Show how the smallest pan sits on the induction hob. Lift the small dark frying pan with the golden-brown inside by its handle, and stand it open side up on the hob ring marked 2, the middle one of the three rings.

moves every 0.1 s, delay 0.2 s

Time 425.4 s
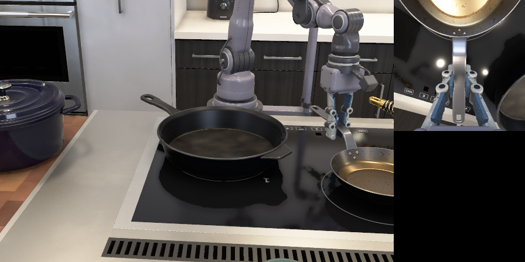C524 R577604484502600495405500469015

R499499501507500502500
R499499501508500503500
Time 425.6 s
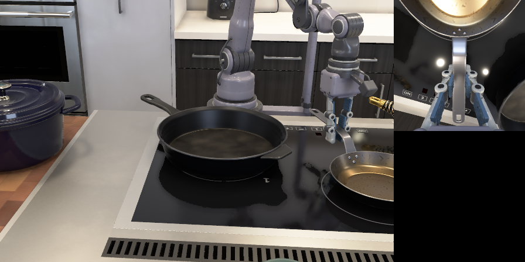C524 R577605483501600497405500469020

R500499501505500502500
hold
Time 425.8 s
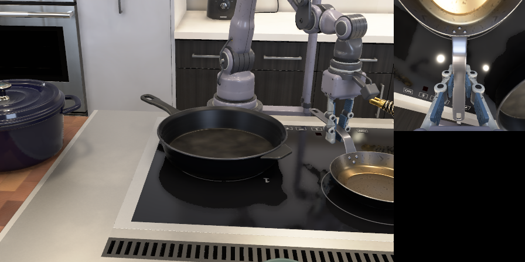C524 R577605484499600503405500469017

hold
hold
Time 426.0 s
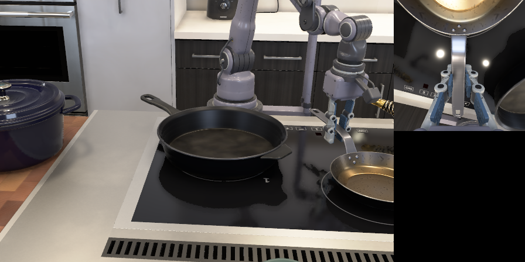C524 R577605484497600508405500469018

hold
hold
R500500500
